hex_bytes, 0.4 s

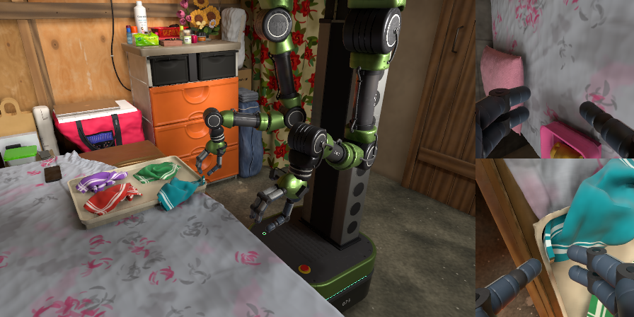R -143 630 1261, -43 88 -18, -82 -47 -32, 26, tips 0 -22 145, 12 21 147, -12 21 147. L 65 490 693, -65 64 -40, 54 76 35, 49, tips 0 34 145, 12 -32 146, -12 -33 146. Base. Camera 1192, 0 41 91, 100 0 0

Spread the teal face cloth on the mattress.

80B7B38F8872847759CB58008008008008008008008008008008008008008008009AE800800800800800800800800800800800800
